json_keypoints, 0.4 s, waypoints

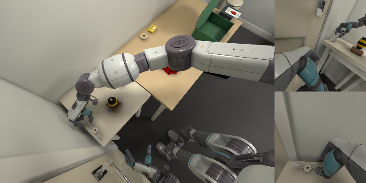R 567 416 864, -37 8 -92, 19 98 1, 15, tips 21 33 153, 23 83 155, 9 54 93. L 252 295 741, 66 -40 -64, -49 -87 4, 119, tips 21 14 152, 30 -130 154, 6 -130 154. Base. Camera 308 282 1611, 26 -26 -93, -67 -74 2
{"right": {"points": [612.0, 406.7, 975.4, 563.9, 399.0, 864.3, 570.5, 433.8, 864.7], "thumb": [21.1, 32.9, 153.2], "index": [22.7, 83.2, 154.9], "middle": [8.9, 54.1, 93.3]}, "left": {"points": [173.5, 342.4, 818.3, 218.3, 234.4, 743.8, 286.2, 355.6, 738.6], "thumb": [21.4, 13.5, 151.9], "index": [29.9, -129.6, 153.6], "middle": [5.8, -130.1, 154.5]}, "base": [0.0, 0.0, 0.000]}

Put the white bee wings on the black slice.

{"right": {"points": [611.4, 406.8, 970.3, 564.1, 399.0, 858.9, 570.7, 433.8, 859.3], "thumb": [20.9, 33.0, 153.2], "index": [22.5, 83.3, 154.8], "middle": [8.9, 54.1, 93.4]}, "left": {"points": [173.3, 342.2, 818.1, 218.1, 234.2, 743.6, 286.0, 355.4, 738.4], "thumb": [21.3, 13.5, 151.9], "index": [30.0, -129.5, 153.6]}}
